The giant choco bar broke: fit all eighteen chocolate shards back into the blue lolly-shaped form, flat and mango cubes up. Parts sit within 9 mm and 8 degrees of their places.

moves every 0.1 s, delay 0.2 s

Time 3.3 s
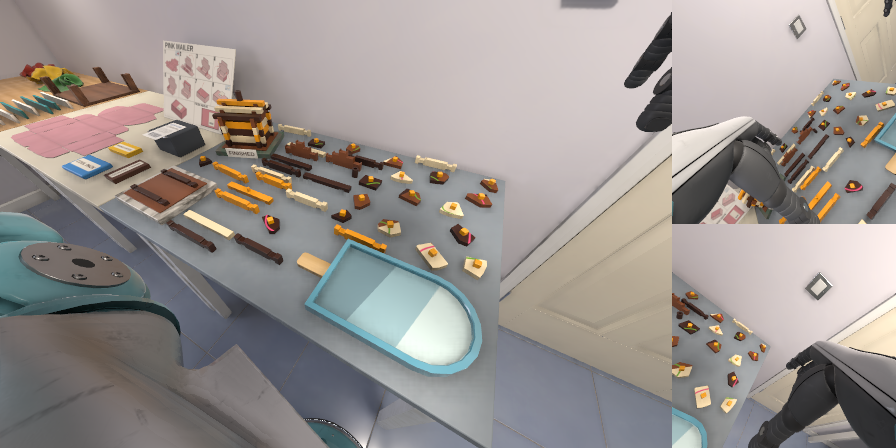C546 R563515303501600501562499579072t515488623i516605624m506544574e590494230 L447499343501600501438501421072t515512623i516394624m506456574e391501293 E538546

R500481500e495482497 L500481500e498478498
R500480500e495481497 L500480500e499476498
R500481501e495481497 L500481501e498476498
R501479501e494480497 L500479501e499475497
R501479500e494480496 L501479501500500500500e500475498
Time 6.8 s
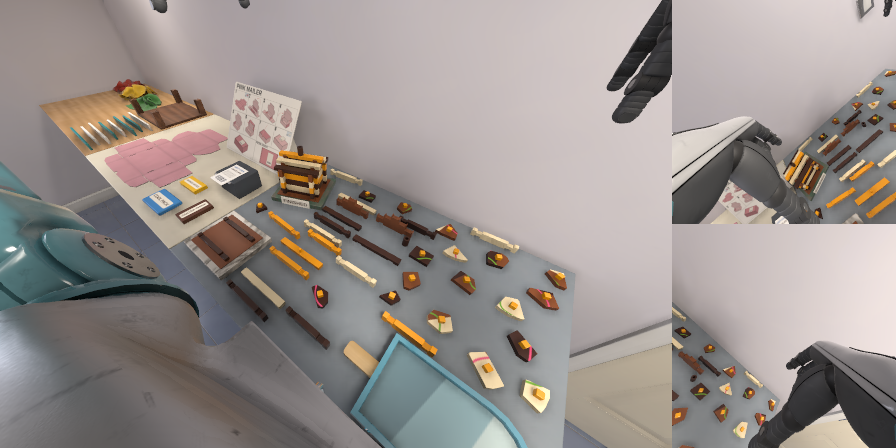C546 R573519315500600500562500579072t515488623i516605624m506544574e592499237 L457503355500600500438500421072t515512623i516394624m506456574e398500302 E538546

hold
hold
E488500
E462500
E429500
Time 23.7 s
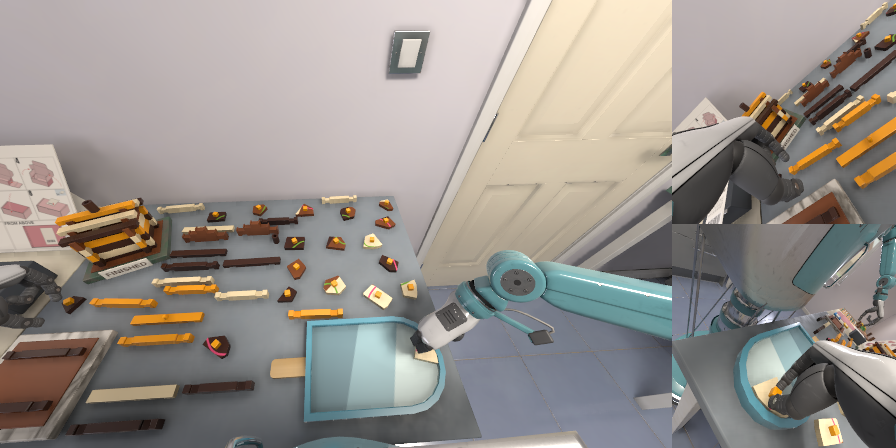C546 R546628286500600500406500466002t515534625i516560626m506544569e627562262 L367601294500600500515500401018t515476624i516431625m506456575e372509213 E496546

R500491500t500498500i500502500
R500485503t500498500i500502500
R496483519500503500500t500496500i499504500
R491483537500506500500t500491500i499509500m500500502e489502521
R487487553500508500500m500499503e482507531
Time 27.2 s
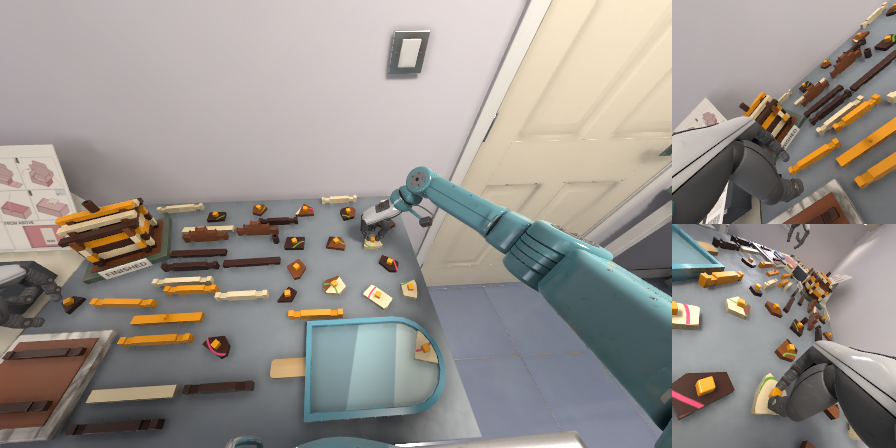C546 R527630362500600500400500507003t515533624i516558625m506544571e581571301 L367601294500600500515500401018t515476624i516431625m506456575e372509213 E496546

R501480495500499500500
R502478488500496500500
R505480471500491500500e528493491
R508485455500487500500e536496484
R510490445500485500500e538499479
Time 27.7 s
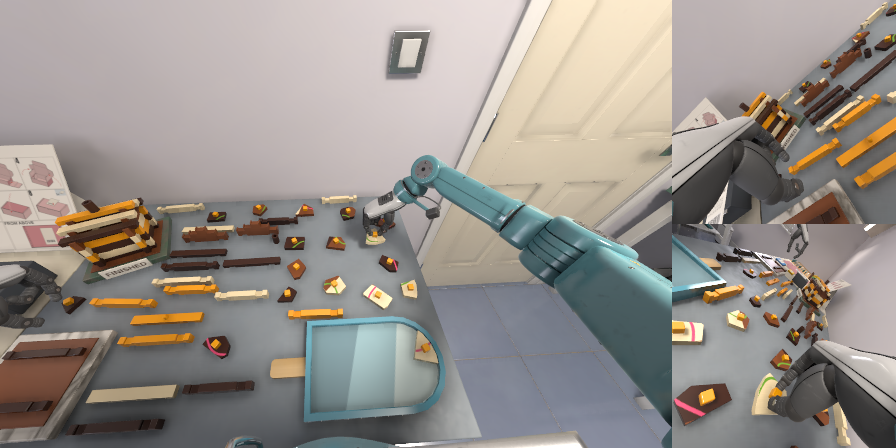C546 R528621356500600500400500501003t515533625i516558625m507544569e589568299 L367601294500600500515500401018t515476624i516431625m506456575e372509213 E496546

R510493441499483500500e534500478
R510496440499482500500e531500478
R510497440499483500500e528499478
R511498440499483500500e525498478
R511499440498482500500e523497478
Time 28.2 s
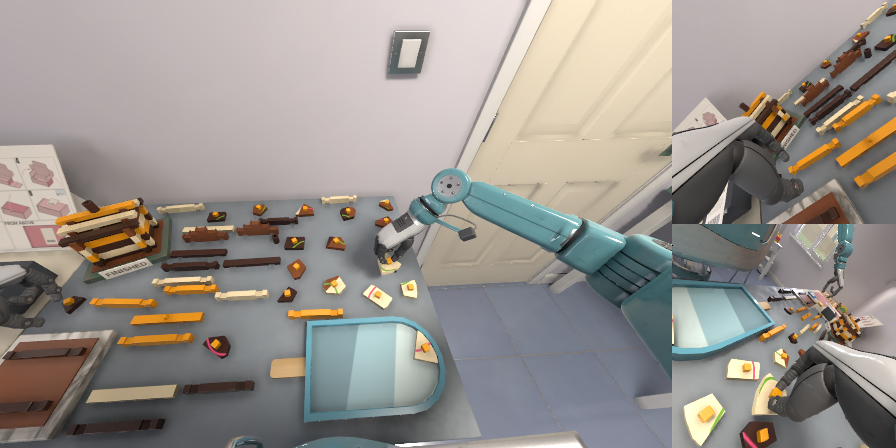C546 R533617326501600501404501472003t515533625i516558625m507544569e607567287 L367601294500600500515500401018t515476624i516431625m506456575e372509213 E496546

R510501440498482500500e521497479
R510502441499483500500e519497479
R510503441499483500500e517497480
R510504442499483501500e514497481
R509506447499484501500e512498483
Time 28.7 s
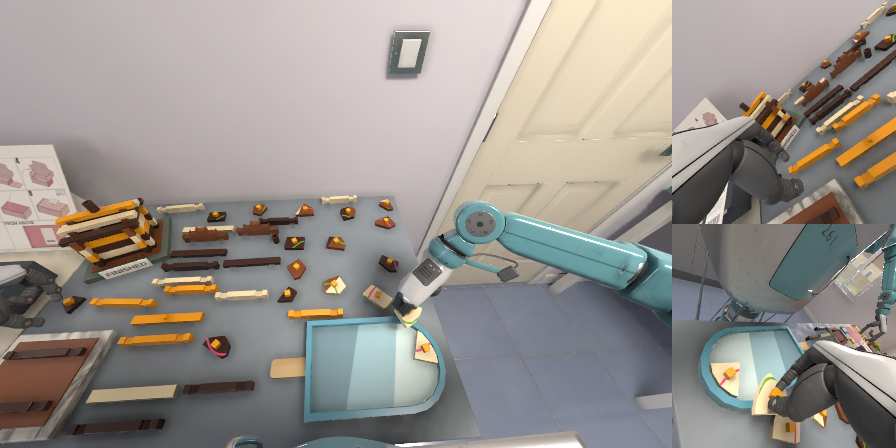C546 R539617295501600501417501444003t515533625i516558625m507544569e618565276 L367601294500600500515500401018t515476624i516431625m506456575e372509213 E496546

R507508456499487500500
R505508470499491500500
R503507482499495500500
R501505492
R500502498
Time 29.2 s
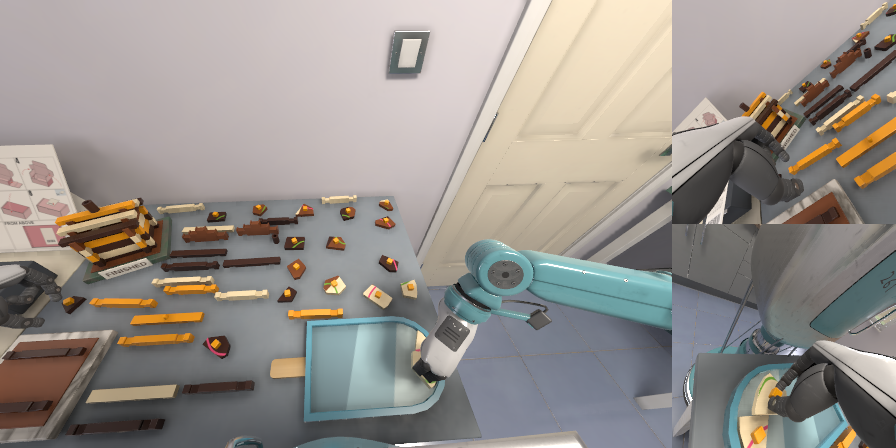C546 R542620275500600500430500428003t515533625i516558625m507544569e622565269 L367601294500600500515500401018t515476624i516431625m506456575e372509213 E496546

hold
hold
R499504500500502500500
R499507500500503500500
R500509500t501505499i500496499m500500499
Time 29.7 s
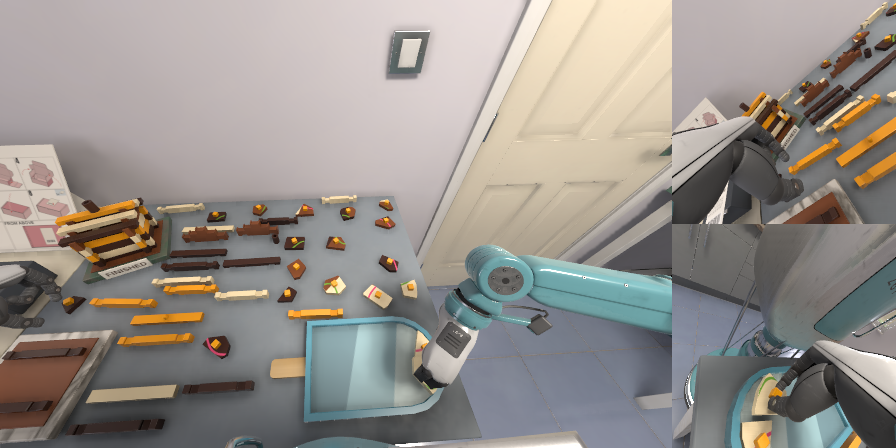C546 R542622274500600500430500429003t515533625i516558625m507544569e622565269 L367601294500600500515500401018t515476624i516431625m506456575e372509213 E496546

R500509500500501500500
R500509500
R500508500
R502506499
R503505499
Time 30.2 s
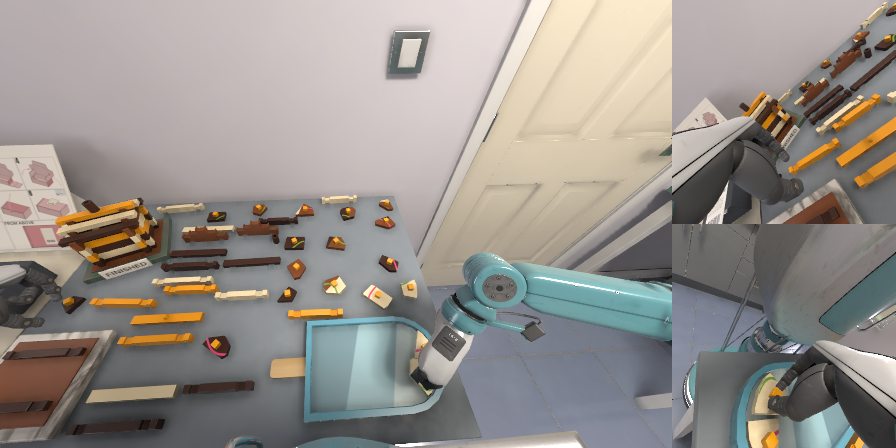C546 R542626274500600500429500430003t515533625i516558626m507544568e622567268 L367601294500600500515500401018t515476624i516431625m506456575e372509213 E496546

R504504499
R504503499
hold
hold
hold
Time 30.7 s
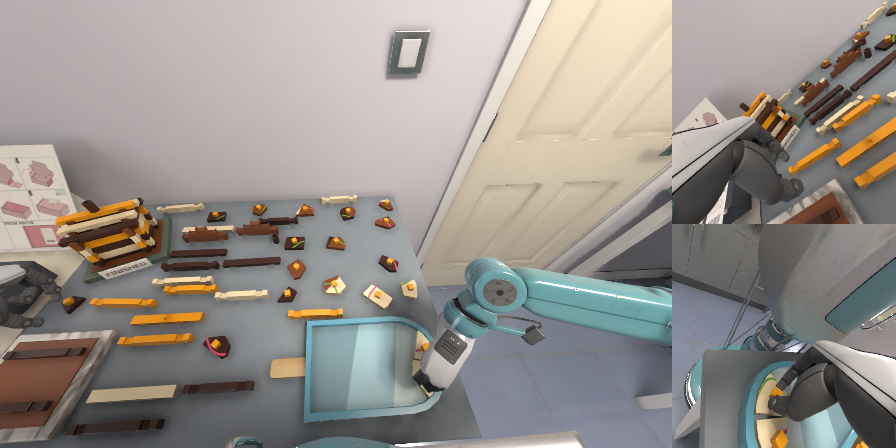C546 R544628274500600500429500430003t515533624i516559626m507544568e623567267 L367601294500600500515500401018t515476624i516431625m506456575e372509213 E496546

Rt500502499i500497499
R501499500t500499500i500499500
Ri500501500
R500497500t500498500i500502500
R500493500i500502500
R499488502500502500500t500497500i499503500
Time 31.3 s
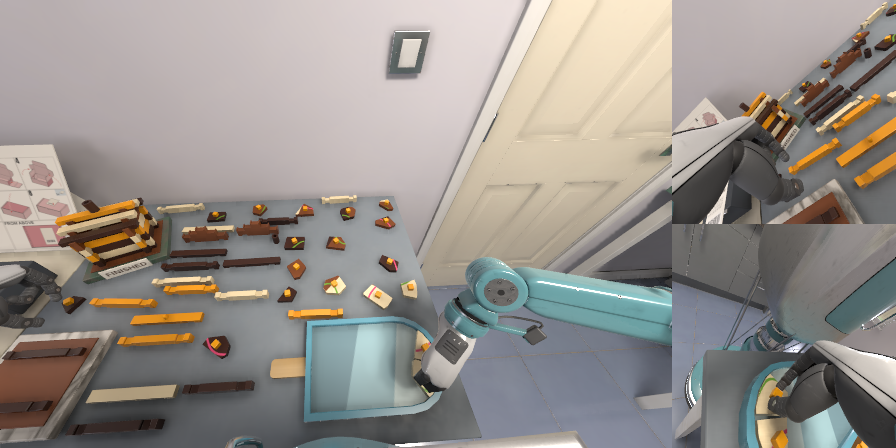C546 R544627274500600500429500430005t515532624i516560626m507544568e623566267 L367601294500600500515500401018t515476624i516431625m506456575e372509213 E496546

R496485509500508500500t500492500i499509500m500500502
R493485519500516500500m500499503
R489488529500524500500m500499504
R487492535500529500500m500499503
R485495538500532500500m500500502
